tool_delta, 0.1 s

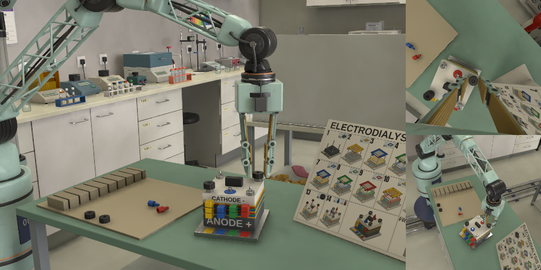R 140 402 1260, 0 100 0, 100 0 2, 34. Base. Camera 1397, -1 23 97, 100 3 0

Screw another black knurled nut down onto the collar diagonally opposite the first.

R500500500500500500487 B500500500
